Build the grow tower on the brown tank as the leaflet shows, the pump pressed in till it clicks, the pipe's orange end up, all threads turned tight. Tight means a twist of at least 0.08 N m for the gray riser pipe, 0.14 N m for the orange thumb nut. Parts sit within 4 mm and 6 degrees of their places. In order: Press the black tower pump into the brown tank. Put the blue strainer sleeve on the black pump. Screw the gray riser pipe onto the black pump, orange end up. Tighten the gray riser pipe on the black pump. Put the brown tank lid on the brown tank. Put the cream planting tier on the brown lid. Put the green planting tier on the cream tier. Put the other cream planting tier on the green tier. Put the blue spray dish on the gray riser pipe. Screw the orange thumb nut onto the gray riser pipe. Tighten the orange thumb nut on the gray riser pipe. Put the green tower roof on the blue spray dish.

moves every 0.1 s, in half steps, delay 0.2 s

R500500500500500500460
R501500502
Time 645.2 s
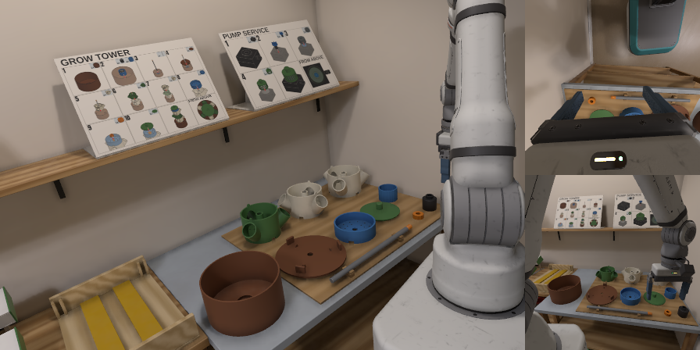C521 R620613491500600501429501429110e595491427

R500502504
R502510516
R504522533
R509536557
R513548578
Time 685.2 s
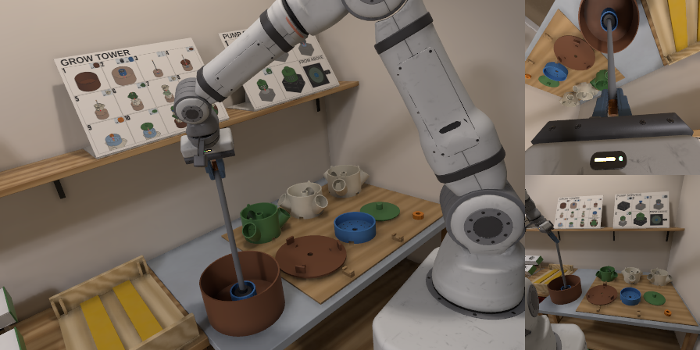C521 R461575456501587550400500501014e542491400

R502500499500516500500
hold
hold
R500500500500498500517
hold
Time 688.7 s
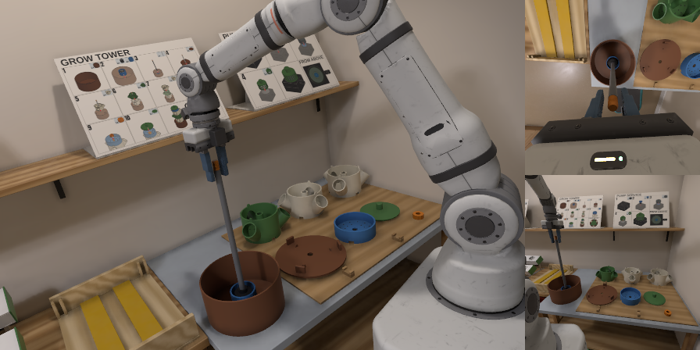C521 R461576454499600500566501575031e540494411

hold
hold
R501500502500500500468
hold
hold
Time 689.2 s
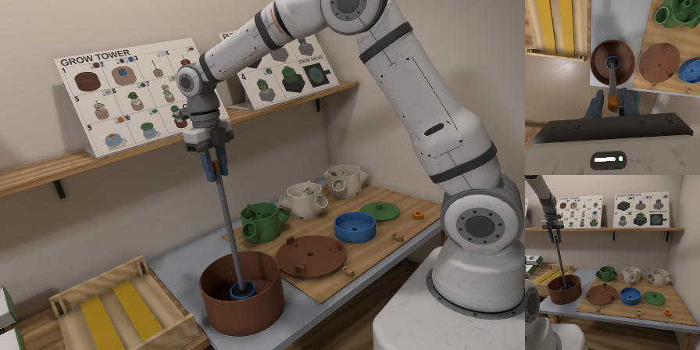C521 R461576454499600500565501576031e540494411

hold
hold
hold
R500498500500508500500
R500498500500544500500
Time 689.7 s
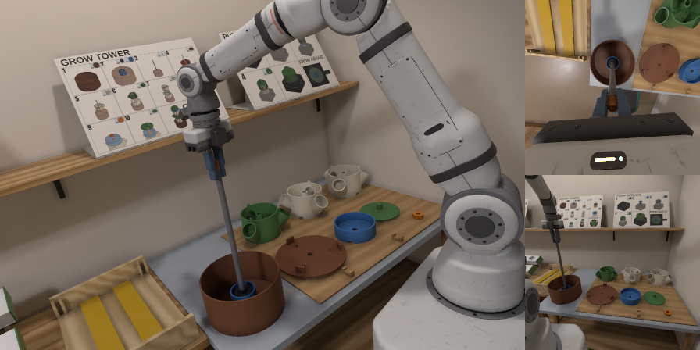C521 R461576454499600500565501576014e540494411

R500498500500584500500
R500498500500606500500
R500498500500610500500
R500500500500610500500
R500500500500610500500
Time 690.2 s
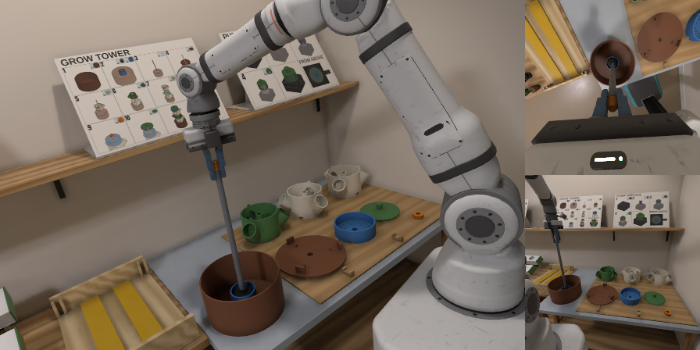C521 R461576454499600500598501517014e540494411

R500500500500610500500
R500500500500610500500
R500500500500612500500
R500500500500612500500
R500500500500610500500
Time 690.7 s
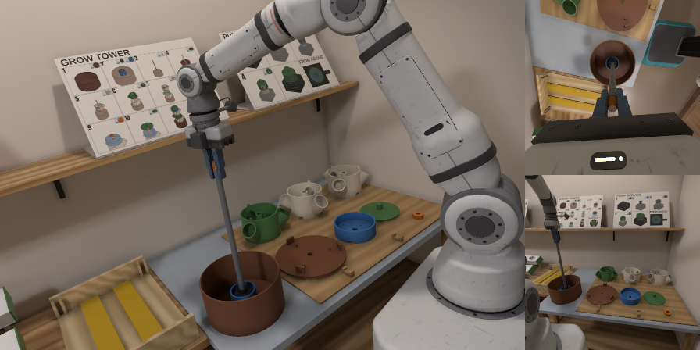C521 R461576454499600500570501428014e540494411

R500500500500610500500
R500500500500610500500
R500500500500612500500
R500500500500612500500
R500500500500610500500
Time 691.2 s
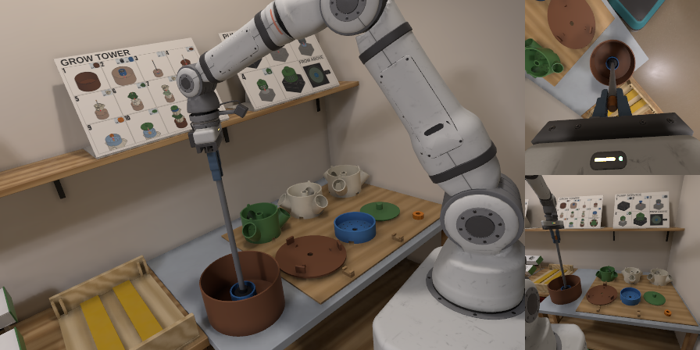C521 R461576454499600500479500402014e539494411

R500500500500610500500
R500500500500610500500
R500500500500612500500
R500498500500612500500
R500500500500610500500
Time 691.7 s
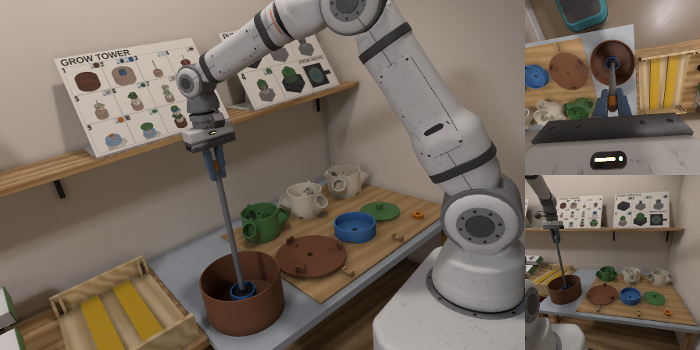C521 R461576454499600500407500463014e539494411

R500500500500610500500
R500500500500610500500
R500500500500610500500
R500500500500610500500
R502500499500612500500
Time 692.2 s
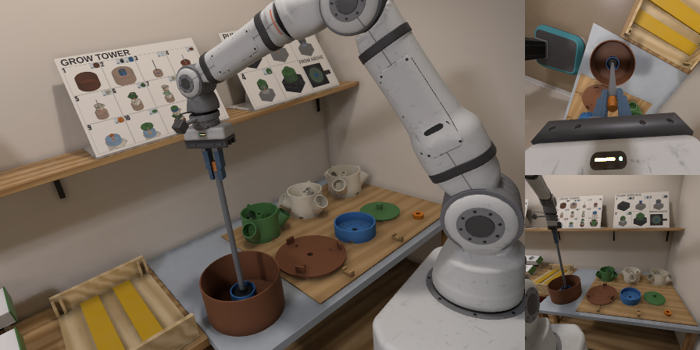C521 R461576454500600500417500556014e539494411

R500500500500612500500
R500498500500610500500
R500500500500610500500
R500500500500604500500
R500500500500568500500
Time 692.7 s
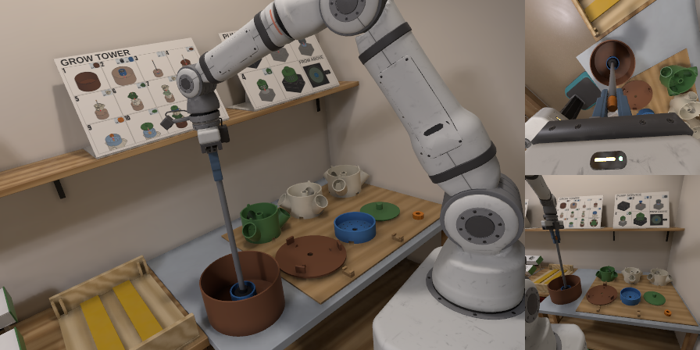C521 R461576454499600500500500600014e539494411

R500498500500528500500
hold
hold
hold
hold
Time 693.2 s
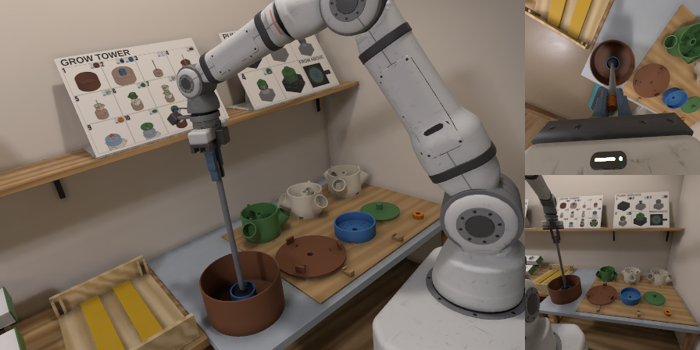C521 R461576454499600500530500595014e539494411

hold
hold
hold
R500496500500500500513
hold
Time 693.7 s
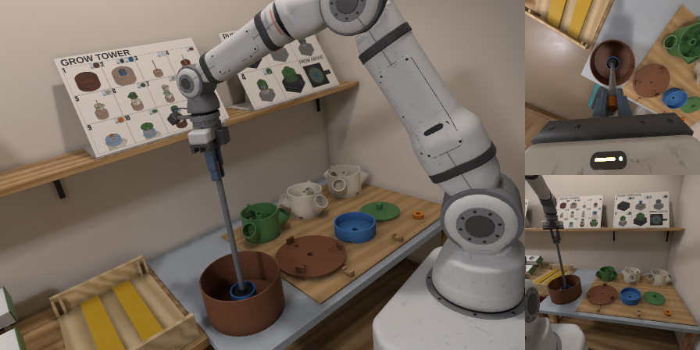C521 R461576454499600500530500595014e539494411

R502498499
hold
R500500500500476500500
R500500500500434500500
R499500498500402500500
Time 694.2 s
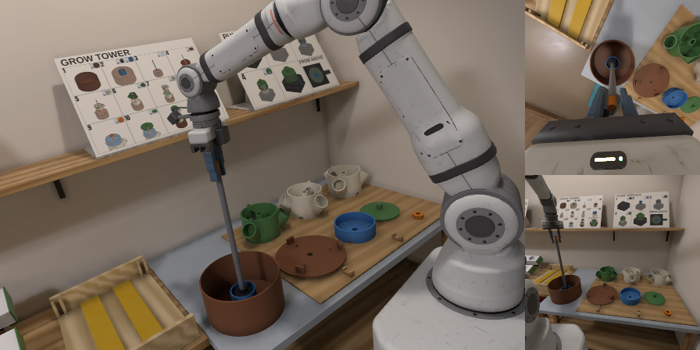C521 R461576454499600500525500597027e540494411

R499500498500392500500
R500500500500390500500
R502500499500390500500
R502500499500390500500
R500498500500390500500
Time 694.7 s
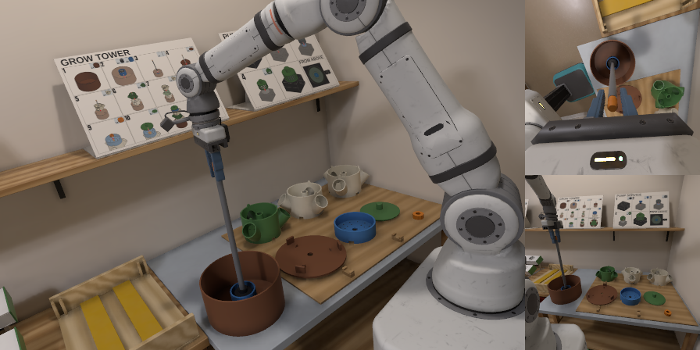C521 R461576454499600500438500579027e539494411

R500500500500388500500
R500500500500388500500
R500500500500390500500
R500498500500390500500
R500500500500390500500
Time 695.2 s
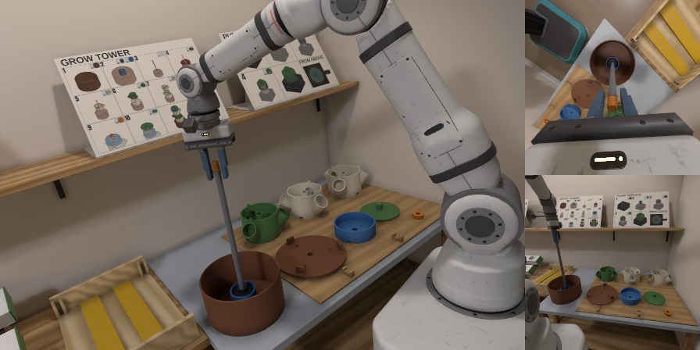C521 R461576454499600500400499492027e540494411

R500500500500390500500
R500500500500390500500
R500500500500390500500
R502500499500390500500
R502500499500388500500
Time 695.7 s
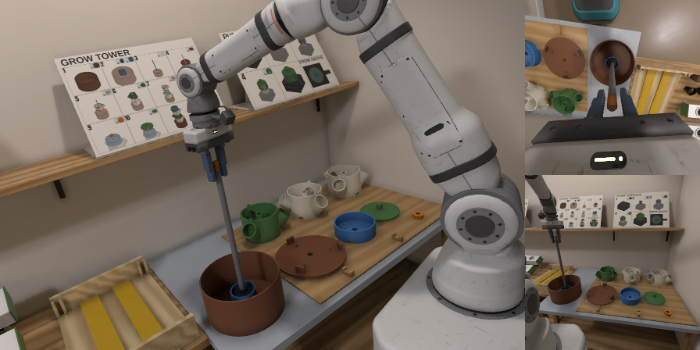C521 R461576454499600500450499413027e540494411

R500498500500388500500
R500498500500390500500
R500500500502390499500
R500500500502390499500
R500500500500390500500
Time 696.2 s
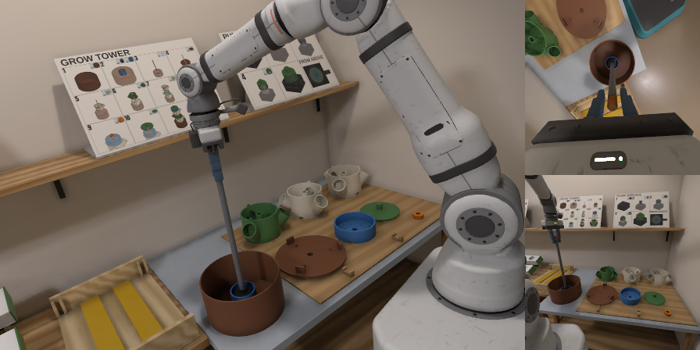C521 R461576454499600500544500410027e540494411

R500500500500390500500
R500500500500390500500
R500498500500388500500
R500498500500388500500
R500500500500390500500
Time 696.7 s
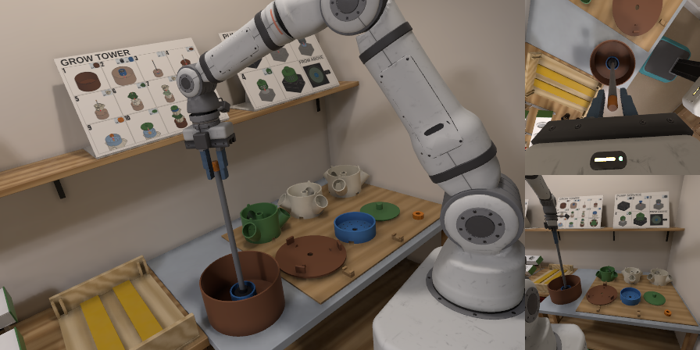C521 R461576454499600500599501487027e539494411

R502500499500390500500
R502500499500390500500
R500500500500412500500
R500500500500454500500
hold
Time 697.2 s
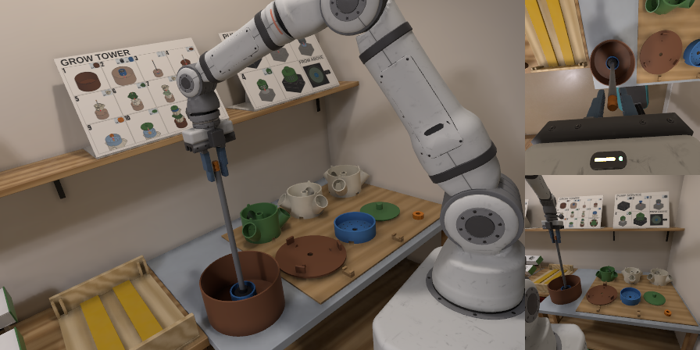C521 R461576454499600500570500571027e540494411

hold
R500498500500500500472
hold
R500500500
hold
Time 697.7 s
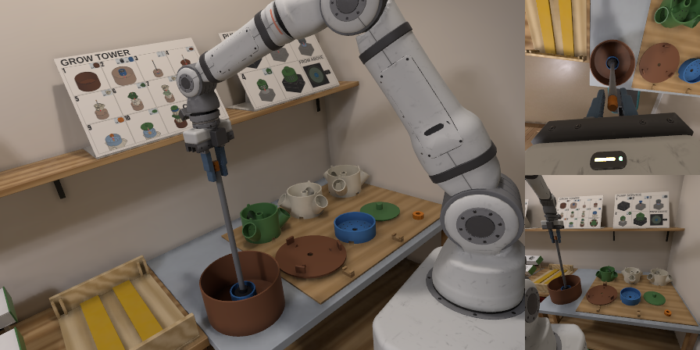C521 R461576454499600500566500575022e539494411

hold
hold
hold
hold
hold
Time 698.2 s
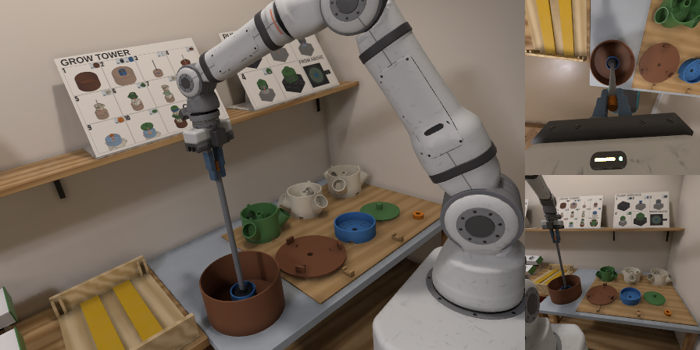C521 R461576454499600500566500575014e539494411

hold
R500502500
hold
hold
R500502500500546500500
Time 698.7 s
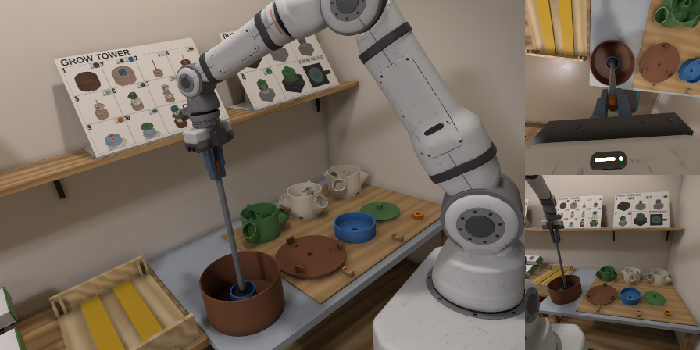C521 R461576454499600500566500575014e539494411

R500502500500592500500
R500502500500614500500
R500502500500614500500
R500502500500616500500
R500502500500616500500
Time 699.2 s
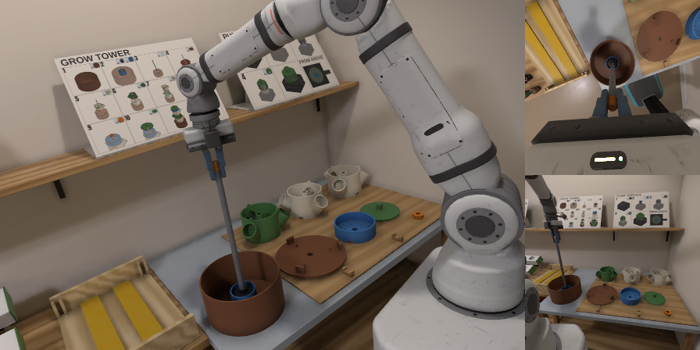C521 R461576454499600500599501515014e539494411

R500502500500616500500
R500502500500616500500
R500502500500616500500
R500502500500614500500
R500502500500614500500
